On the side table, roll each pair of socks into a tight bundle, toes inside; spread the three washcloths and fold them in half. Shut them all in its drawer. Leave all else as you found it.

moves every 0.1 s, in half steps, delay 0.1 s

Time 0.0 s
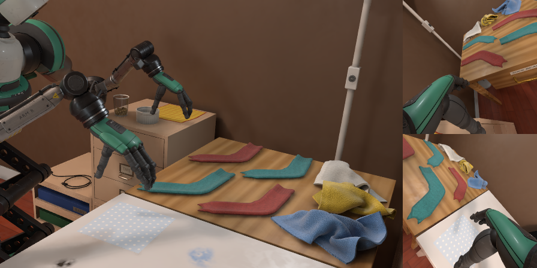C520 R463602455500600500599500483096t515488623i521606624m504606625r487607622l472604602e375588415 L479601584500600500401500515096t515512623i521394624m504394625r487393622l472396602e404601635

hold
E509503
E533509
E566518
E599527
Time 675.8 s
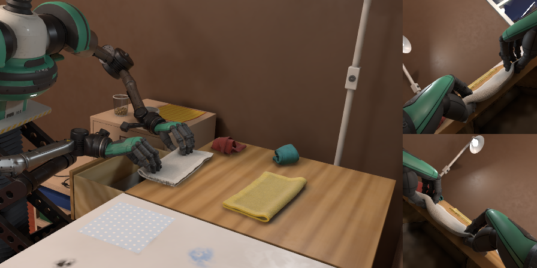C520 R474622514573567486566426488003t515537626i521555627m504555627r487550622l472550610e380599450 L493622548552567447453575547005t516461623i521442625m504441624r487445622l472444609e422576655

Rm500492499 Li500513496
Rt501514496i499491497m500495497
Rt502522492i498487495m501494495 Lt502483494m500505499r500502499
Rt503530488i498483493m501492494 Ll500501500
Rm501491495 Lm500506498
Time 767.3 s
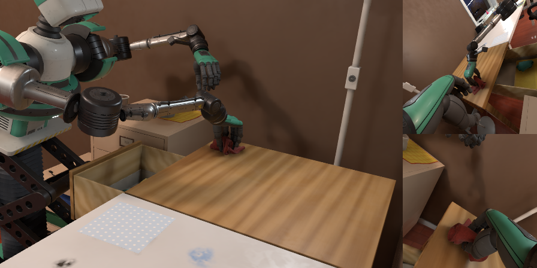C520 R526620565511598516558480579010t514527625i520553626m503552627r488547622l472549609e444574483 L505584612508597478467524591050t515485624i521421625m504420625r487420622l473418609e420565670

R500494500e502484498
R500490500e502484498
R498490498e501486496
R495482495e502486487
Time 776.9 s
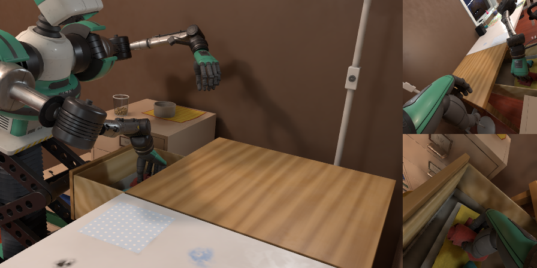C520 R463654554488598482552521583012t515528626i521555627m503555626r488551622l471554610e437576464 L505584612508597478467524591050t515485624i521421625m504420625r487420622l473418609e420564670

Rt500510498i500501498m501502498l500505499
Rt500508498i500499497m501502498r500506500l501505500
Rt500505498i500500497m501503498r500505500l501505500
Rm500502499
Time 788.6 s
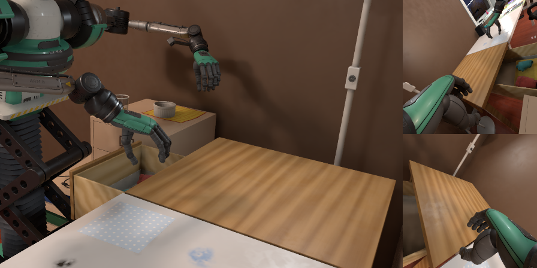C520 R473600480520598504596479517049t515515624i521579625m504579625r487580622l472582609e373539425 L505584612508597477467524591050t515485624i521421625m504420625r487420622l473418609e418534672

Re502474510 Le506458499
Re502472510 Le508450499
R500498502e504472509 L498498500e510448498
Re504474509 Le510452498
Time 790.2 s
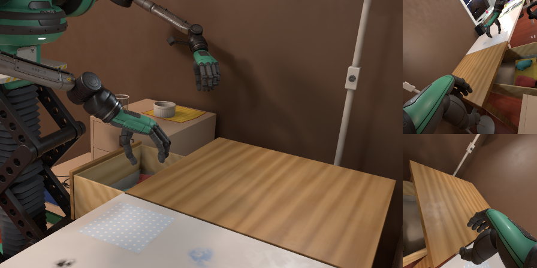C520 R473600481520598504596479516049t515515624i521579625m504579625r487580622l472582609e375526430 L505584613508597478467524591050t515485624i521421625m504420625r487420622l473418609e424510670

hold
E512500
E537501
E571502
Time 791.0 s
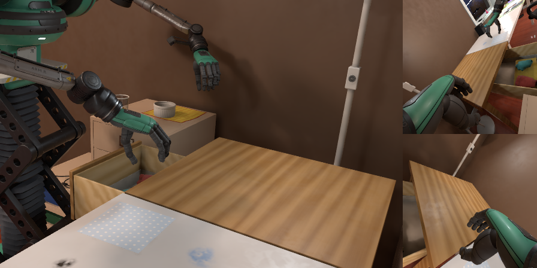C520 R473599481520598504596479516049t515515624i521579625m504579625r487580622l472582609e375526430 L505584613508597478467524591050t515485624i521421625m504420625r487420622l473418609e424510670

E618503
E588503
E552502
hold
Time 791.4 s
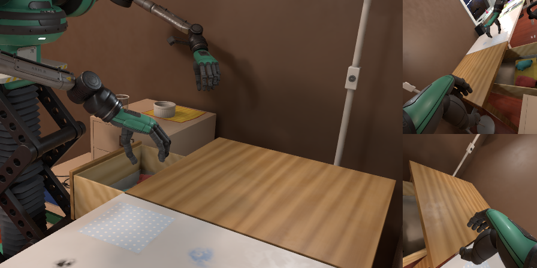C520 R473599481520598504596479516049t515515624i521579625m504579625r487580622l472582609e375526430 L505584613508597478467524591050t515485624i521421625m504420625r487420622l473418609e424510670

hold
hold
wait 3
E502497
E509478
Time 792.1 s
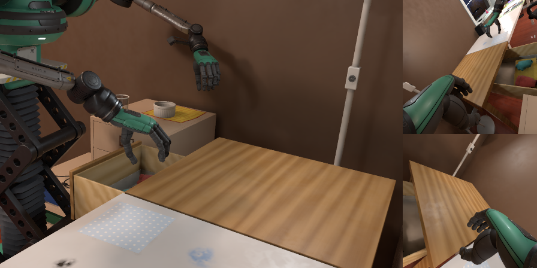C520 R473599481520598504596479516049t515515624i521579625m504579625r487580622l472582609e375526430 L505584613508597478467524591050t515485624i521421625m504420625r487420622l473418609e424510670

E521448
E533416
E542395
E542393
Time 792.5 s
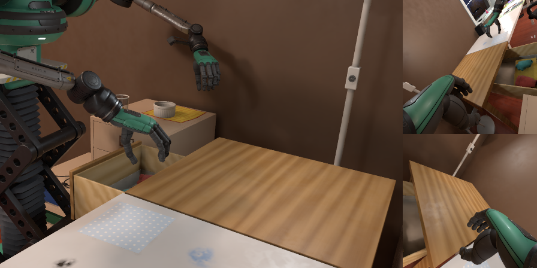C520 R473599481520598504596479516049t515515624i521579625m504579625r487580622l472582609e375526430 L505584613508597478467524591050t515485624i521421625m504420625r487420622l473418609e424510670

E535412
E522446
hold
hold
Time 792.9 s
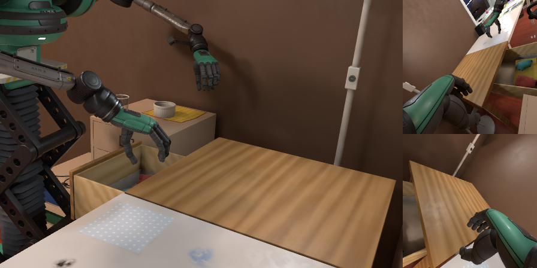C520 R473599481520598504596479516049t515515624i521579625m504579625r487580622l472582609e375526430 L505584613508597478467524591050t515485624i521421625m504420625r487420622l473418609e424510670

hold
hold
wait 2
E499503
E492521
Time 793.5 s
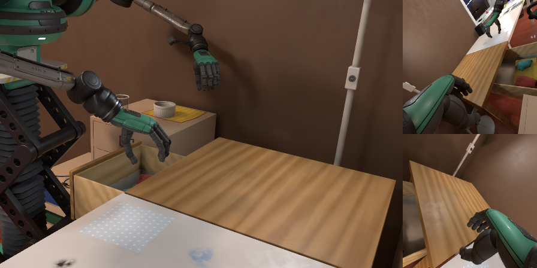C520 R473599481520598504596479516049t515515624i521579625m504579625r487580622l472582609e375526430 L505584613508597478467524591050t515485624i521421625m504420625r487420622l473418609e424510670

E481551
E468585
E460608
E458613
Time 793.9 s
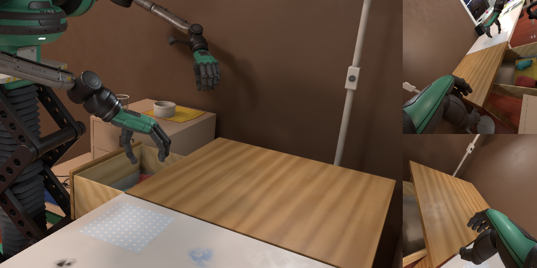C520 R473599481520598504596479516049t515515624i521579625m504579625r487580622l472582609e375526430 L505584613508597478467524591050t515485624i521421625m504420625r487420622l473418609e424510670

E464598
E476565
hold
hold
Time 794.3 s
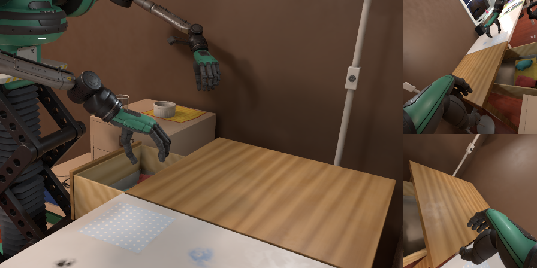C520 R473599481520598504596479516049t515515624i521579625m504579625r487580622l472582609e375526430 L505584613508597478467524591050t515485624i521421625m504420625r487420622l473418609e424510670

hold
hold
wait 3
Lt500504501i500494500m500499500
Lt499517500i500481497m500488499r500493499l500498500
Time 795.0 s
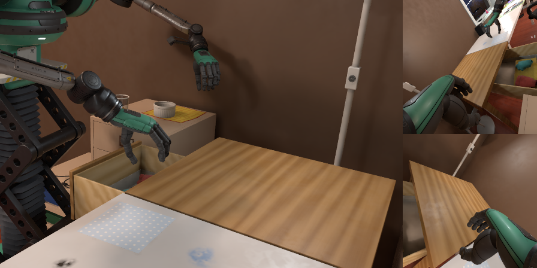C520 R473599481520598504596479516049t515515624i521579625m504579625r487580622l472582609e375526430 L505584613508597478467524591052t515486625i521420625m504420625r487420622l473418609e424510670

Lt500536493i500462489m500469494r500482498l499487497
Lt500539487i500461485m500459487r500462490l498474490
Lt502531484i500474488m500465485r500461487l498468483
Lt499518487i500487492l499473481
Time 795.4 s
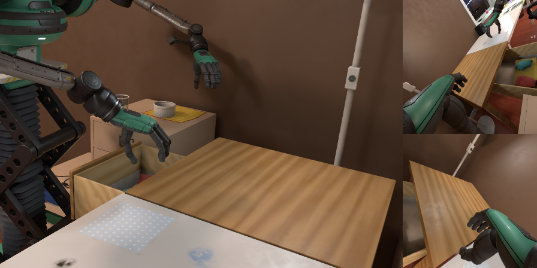C520 R473599481520598504596479516049t515515624i521579625m504579625r487580622l472582609e375526430 L505584613508597478467524591096t515524617i521381614m504384617r487392617l471398603e424510670

Lt500508493i500493495m500490494r500489494l499484485
Lt500503497r500493494l499492491
L499500501t500498501i500500501m500501501r500498498l500498498
L484502521503506500500i500501501m500501501
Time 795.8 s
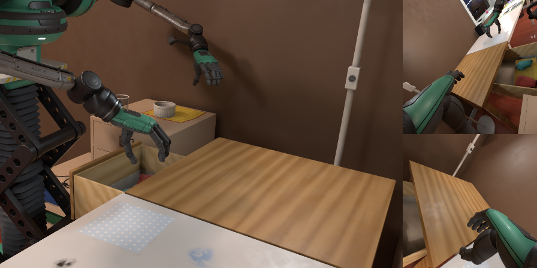C520 R473599481520598504596479516049t515515624i521579625m504579625r487580622l472582609e375526430 L505584613508597478467524591096t515536607i521371607m504370608r487372606l470377586e424510670

L466506546506514503500t500499501i500501501r500500501l501502502
L456508561508520503500t500499501i500501501r500502503
L454508562508520503500t500497503i500503502m500502501r500504504l501502503e473504512
L454508562508520503500i500504503m500504503r500504503e473500509
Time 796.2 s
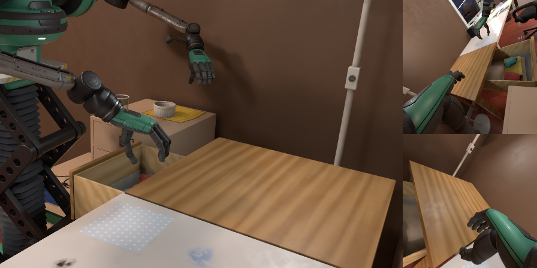C520 R473599481520598504596479516049t515515624i521579625m504579625r487580622l472582609e375526430 L497585622505598482477519595096t515534609i521373609m504371610r487372608l471379588e419512672

L454508562510520502500t500498501i500501501m500501501r500504503l501503503e473500509
L454508562510520502500t500501499m500500501r500502501e474504508
L454510562508520503500t500497503i500504504m500505504r500503502l500501501
L453516558508520503500m500505504
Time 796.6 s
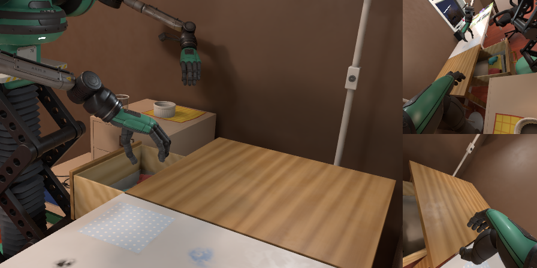C520 R473599481520598504596479516049t515515624i521579625m504579625r487580622l472582609e375526430 L486588638501599488493512599096t515531611i521375612m504374612r487377611l472384593e411512674

L450526552510520502500t500496503i500506504m500506504r500503502l499500500
L449534548511520500500t500497502m500503503
L449534545510520499500i500503502m500503503r500502502l500501501
L448534546508520500500t500497502
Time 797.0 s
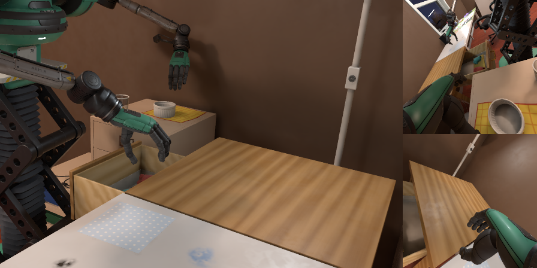C520 R473599481520598504596479516049t515515624i521579625m504579625r487580622l472582609e375526430 L475594649500600495508505600096t515526615i521381616m504380617r488380613l472385594e406513675

L449532545508520500500t500499500i500502501m500502500
L465522533507514502500i501500500m500501500
L487508512t500499500
hold
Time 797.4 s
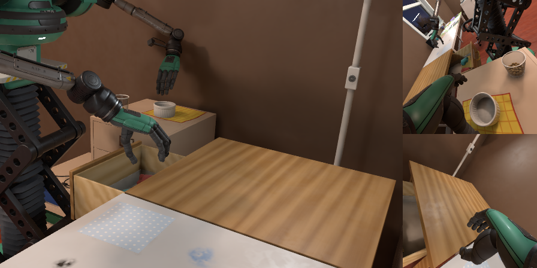C520 R473599481520598504596479516049t515515624i521579625m504579625r487580622l472582609e375526430 L468599656500600500518500598096t515525615i521382617m504382618r488381614l472385594e404513676

hold
hold
hold
L497516500i500501500r500501500
L496534501t500500501
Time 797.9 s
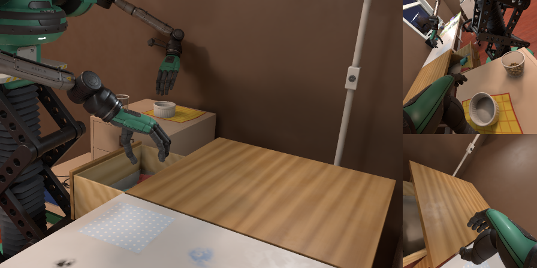C520 R473599481520598504596479516049t515515624i521579625m504579625r487580622l472582609e375526430 L468599656500600500518500598096t515524616i521382617m504382618r488381614l472385594e404513676

L496540504t500496502i500502501m500501500
L496540504t500499501i500500501m500502501r500501501l500501501
L499536501t500498501i500499500m500501501
L499530501t500495503i500502501m500502501r500501501l500502501e530488497
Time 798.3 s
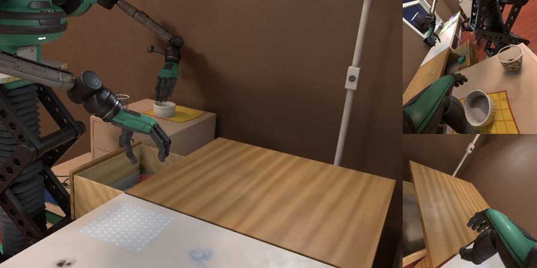C520 R473599481520598504596479516049t515515624i521579625m504579625r487580622l472582609e375526430 L467608656499600500517500598096t515522617i521383618m504383618r488382615l472385595e409513675

L499528501t501500500i500501501m500499500r500501501l500501501
L499530499t501497501i500503502m500501500r500501501l500501501
L501528499t500503498i500501501m500501501
L499528501t500501500i500502501m500501501
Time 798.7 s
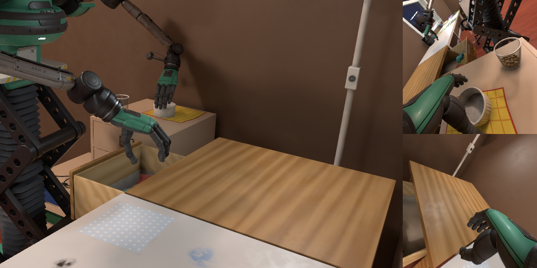C520 R473599481520598504596479516049t515515624i521579625m504579625r487580622l472582609e375526430 L467614656499600500517500598096t515520619i521384619m504383619r488383616l472386596e414511674

L499518501t500496502i500503501m500502501
Lt501501500i500500499m500500501
Lt500502499i500499499
Lt500501500i500501501m500502502r500504502l500502502
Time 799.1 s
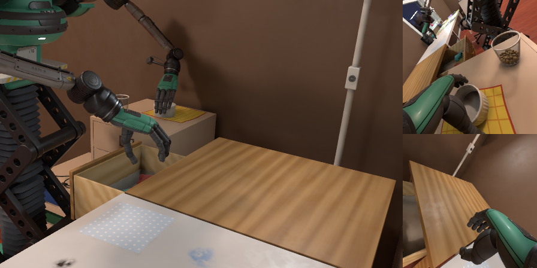C520 R473599481520598504596479516049t515515624i521579625m504579625r487580622l472582609e375526430 L467618656499600500517500598096t516519619i521387619m504385620r488384616l472387596e417512673

Lt499493504i500507505m500508504r500509505l500508505
Lt500489506i500510506m500512505r500512505l500510507
Lt500493503i500505503m500506503r500505503l500504503
Lt500495502i500505502m500505501r500504501l500503502
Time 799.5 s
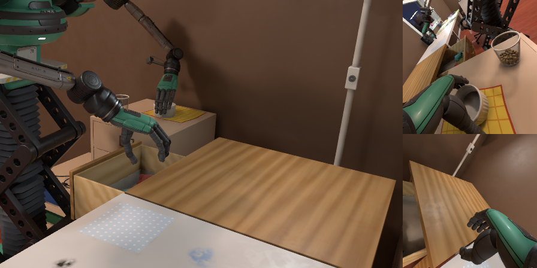C520 R473599481520598504596479516049t515515624i521579625m504579625r487580622l472582609e375526430 L467618656500600500517500598096t515513623i521393624m504394625r488394621l472395602e417512673

Lt500497501i500502501m500499500
Lt500492502i500504501m500501500
Lt500499500i500501500m500501500
Lt500498500i500502500m500503500r500505500l500504502
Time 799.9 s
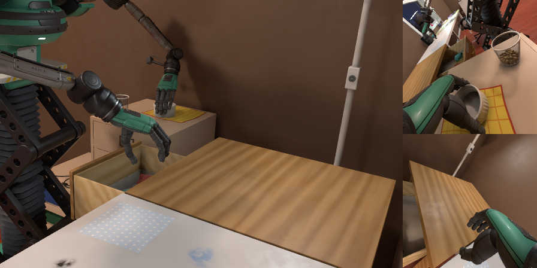C520 R473599481520598504596479516049t515515624i521579625m504579625r487580622l472582609e375526430 L467618656500600500517500598096t515508624i521397625m504395625r488396622l472397603e417512673

Lt500493502i500503501m500504501
Lt500487503i500504501m500504501
Lt500487503
Lt500486503i499508502m500505500r500504500l500503501
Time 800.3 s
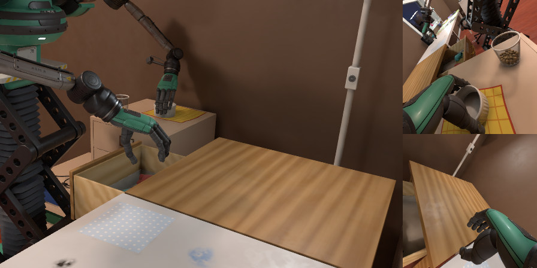C520 R473599481520598504596479516049t515515624i521579625m504579625r487580622l472582609e375526430 L467618656500600500517500598092t515506625i521399626m504399626r488400622l472401605e417512673

Lt501489502i499509501l500503502
Li499511502
Lr500502500
Li500506501m500503500
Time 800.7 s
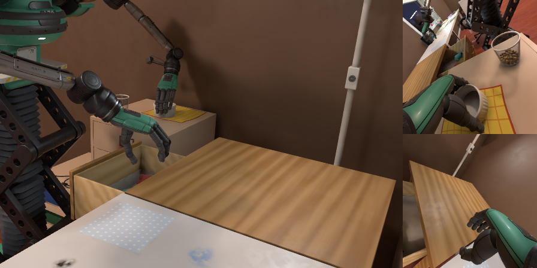C520 R473599481520598504596479516049t515515624i521579625m504579625r487580622l472582609e375526430 L467617656500600500517500598087t515504625i521402626m504402626r488403621l472404606e417512673

Lr500503500
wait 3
L500496500
L499490499
L499486499e494492505
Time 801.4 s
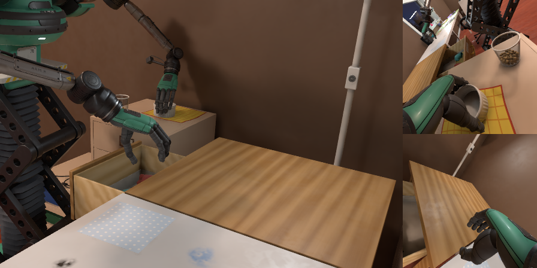C520 R473599481520598504596479516049t515515624i521579625m504579625r487580622l472582609e375526430 L467617656499600500517500598086t516503625i521403626m504402626r488404621l472404607e416512673

L501486499
L499488499t498490502i500504501r500503501
L499484496
L489484483
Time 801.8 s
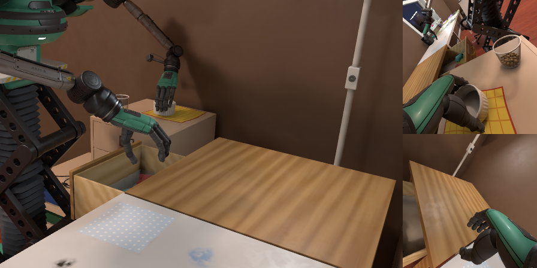C520 R473599481520598504596479516049t515515624i521579625m504579625r487580622l472582609e375526430 L467614656500600500517500598088t515505625i521402626m504402626r488404622l472404607e415510674

L480486467r500502500
L474490458
L472496455
L470498454
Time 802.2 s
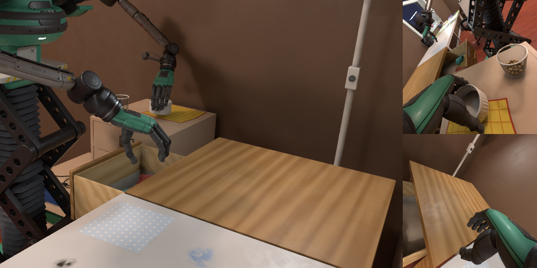C520 R473599481520598504596479516049t515515624i521579625m504579625r487580622l472582609e375526430 L462612648500600500518500598089t515505625i521402626m504401626r488404622l472404607e409509675

L470500454
L470500454
L472500455
L480502467499500499500
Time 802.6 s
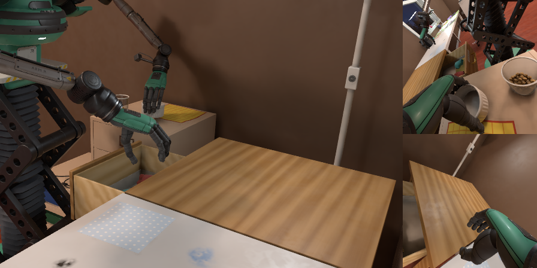C520 R473599481520598504596479516049t515515624i521579625m504579625r487580622l472582609e375526430 L456613639499600500518500598088t515505625i521402626m504401626r488404622l472404607e406508676

L485508478t500490502
L488510484
L491510487
L495504491
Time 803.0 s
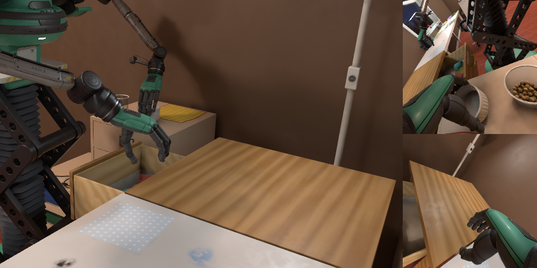C520 R473599481520598504596479516049t515515624i521579625m504579625r487580622l472582609e375526430 L453615634500600500518500598089t515505625i521402626m504401626r488404622l472404607e406508676

hold
hold
hold
L500502500
L500506500
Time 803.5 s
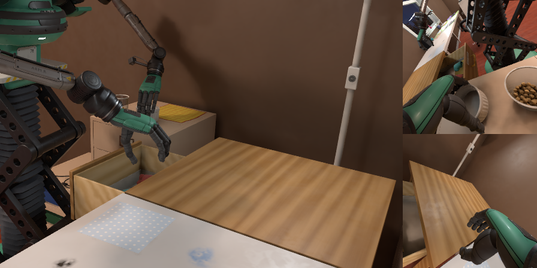C520 R473599481520598504596479516049t515515624i521579625m504579625r487580622l472582609e375526430 L453615634500600500518500598089t515505625i521402626m504401626r488404622l472404607e406508676

L500508500
L500506500
L500504500
L499502499
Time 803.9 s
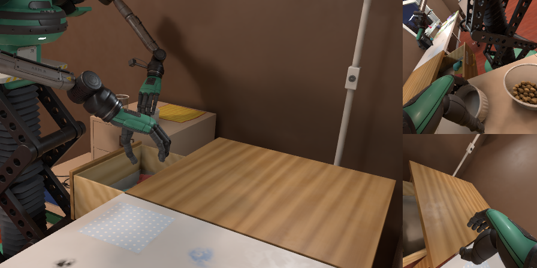C520 R473599481520598504596479516049t515515624i521579625m504579625r487580622l472582609e375526430 L453617634500600500518500598088t515505625i521402626m504401626r488404622l472404607e407508675

L499502499
L500504500
hold
Lt500493502i499504501
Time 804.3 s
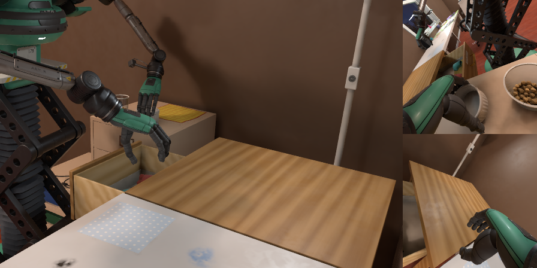C520 R473599480520598504596479516049t515515624i521579625m504579625r487580622l472582609e375526430 L453618633500600500518500598089t515505625i521401626m504401626r488404622l472404607e408509675

Lt500498500i500501500m500501500r500501500
Lt500499500i500500501m500499500r500499500
Lt499500500i500499500m500498500r500498500l500499499
Lt500502499i500499500m500497500r500497500l500498499
Lt500503499i500499500m500497500r500497500l500497499
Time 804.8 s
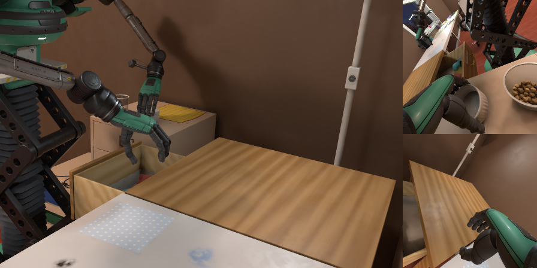C520 R473599481520598504596479516049t515515624i521579625m504579625r487580622l472582609e375526430 L453618634500600500517500598091t515506625i521399626m504401626r488403622l472404607e408509675

Lt500506498i500495498m500493499r500493500l500494497
Lt500513494i500487493m500488495r500485496l500488493
Lt500513494i500485491m500488494r500486495l500489493
Lt500508496i500490494m500492496r500490495l500491494
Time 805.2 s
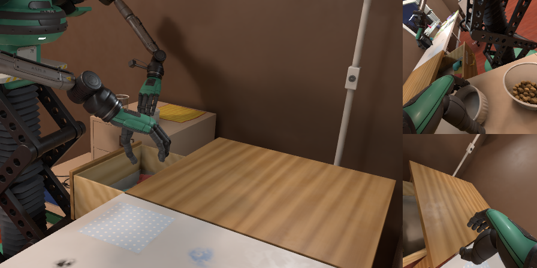C520 R473599481520598504596479516049t515515624i521579625m504579625r487580622l472582609e375526430 L453618634500600500517500598096t515516621i521391622m504390623r487391620l473395602e408509675

Lt500503498i500497498r500496498l499495496
Ll499496497
hold
Li500501501
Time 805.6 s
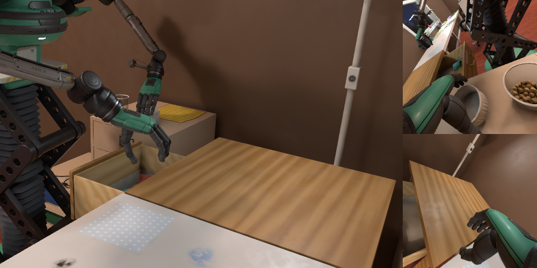C520 R473599481520598504596479516049t515515624i521579625m504579625r487580622l472582609e375526430 L453618634500600500517500598096t515521618i521384618m504385620r487384616l472390598e408509675

hold
hold
L500482500
L500464500
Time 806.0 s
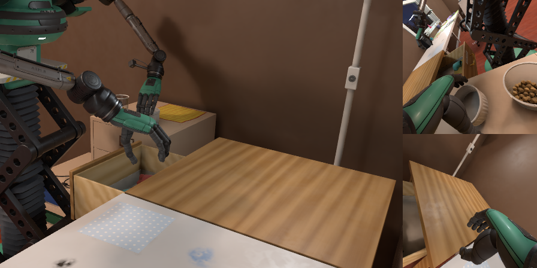C520 R473599481520598504596479516049t515515624i521579625m504579625r487580622l472582609e375526430 L453617634500600500518500598096t515521618i521385619m504385620r487384616l472387596e407508675

L499456499
L497456500
L500458500e470496503
L501458499e472500502
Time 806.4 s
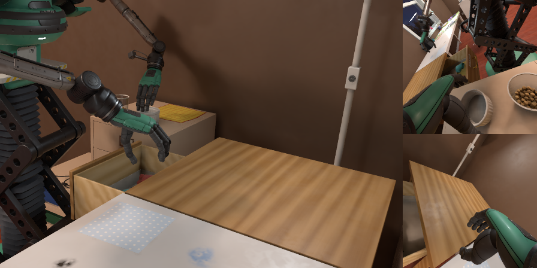C520 R473599480520598504596479516049t515515624i521579625m504579625r487580622l472582609e375526430 L453607634500600500518500598096t515521618i521385619m504385620r487384616l472387596e400506676

L507456496500498500500
L510454493500496500500
L514454492499496501500
L513458493500496500500
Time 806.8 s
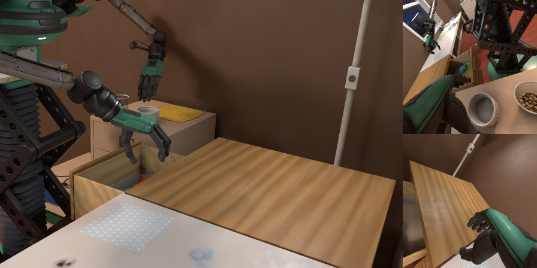C520 R473599481520598504596479516049t515515624i521579625m504579625r487580622l472582609e375526430 L454599633500600500516500599096t515521618i521385619m504385620r487384616l472387596e396505677

L509472495500496500500
hold
hold
hold
L506496480497492500500t500496503i500505503m500505503r500505503l500505503
